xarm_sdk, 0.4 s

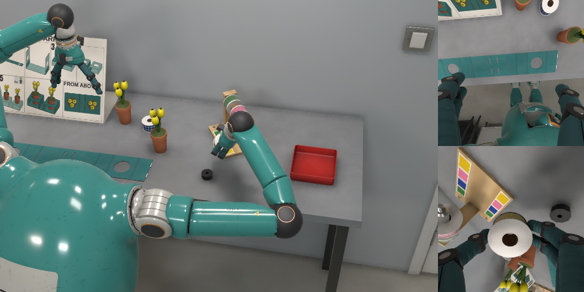R 484 -280 111, 47 39 -79, -88 19 -43, 49, tips 0 -36 145, 12 31 146, -12 32 146. L 408 163 289, 0 0 -100, 0 -100 0, 126, tips 0 75 145, 12 -74 147, -12 -74 147. Base. Camera -769 -719 1272, 70 25 -66, 32 -95 -2
right.set_servo_cartesian([483.8, -280.3, 110.6, -151.3, 25.6, -88.7])
right.set_gripper_position(333)
right.move_thumb(0.0, -35.5, 145.1)
right.move_index(11.5, 30.5, 146.4)
right.move_middle(-11.5, 31.5, 146.3)
left.set_servo_cartesian([407.9, 163.3, 289.2, -180.0, 0.0, 0.0])
left.set_gripper_position(850)
left.move_thumb(0.0, 75.1, 145.4)
left.move_index(11.5, -74.1, 146.5)
left.move_middle(-11.5, -74.1, 146.5)
base.move(0.0, 0.0, 0.0)

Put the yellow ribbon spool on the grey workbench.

right.set_servo_cartesian([481.0, -245.9, 100.0, -162.0, 17.6, -93.0])
right.set_gripper_position(236)
right.move_thumb(0.0, -22.5, 142.5)
right.move_index(11.5, 19.9, 143.5)
right.move_middle(-11.5, 21.6, 144.6)
left.set_servo_cartesian([407.9, 163.4, 289.0, -180.0, 0.0, 0.0])
base.move(-0.1, -0.1, 0.0)
